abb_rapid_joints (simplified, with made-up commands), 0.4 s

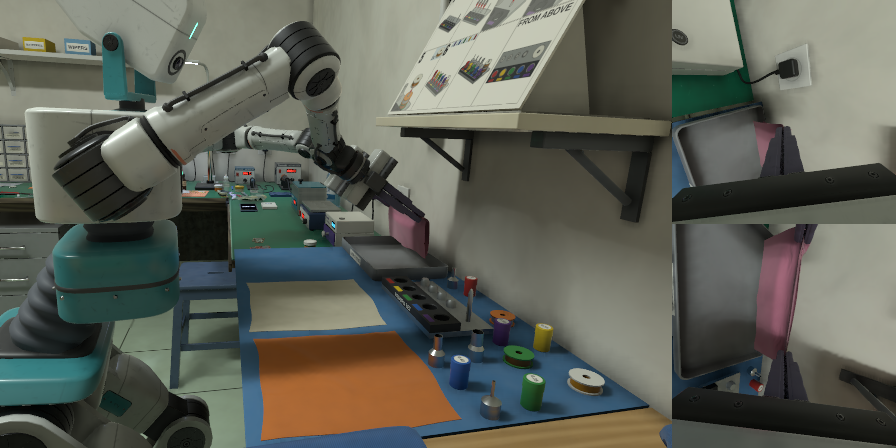R joints 124 2 -126 90 -115 62 16, 648 -24 139, 82 -10 -56, 56 -6 83, 2. L joints 100 44 -96 103 47 -58 -23, 671 170 139, 82 -10 -56, 56 -7 83, 2. Torso joints 206. Base. Camera 132 -877 326, 35 91 -21, 94 -34 4
T_ROB_R: MoveAbsJ [124.4,2.5,-126.3,90.3,-114.6,61.5,15.8], v10, fine, tool0;
T_ROB_R: g_MoveTo 2.4;
T_ROB_L: MoveAbsJ [99.7,43.6,-96.4,102.5,47.4,-58.3,-23.1], v10, fine, tool0;
T_ROB_L: g_MoveTo 1.9;
Set_torso [206.2];
Set_base [0.0,0.0,0.0];

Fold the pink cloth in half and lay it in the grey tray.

T_ROB_R: MoveAbsJ [121.1,1.9,-127.6,86.3,-116.8,59.4,15.5], v80, fine, tool0;
T_ROB_R: g_MoveTo 2.2;
T_ROB_L: MoveAbsJ [97.3,41.1,-96.7,97.5,45.6,-55.4,-23.5], v80, fine, tool0;
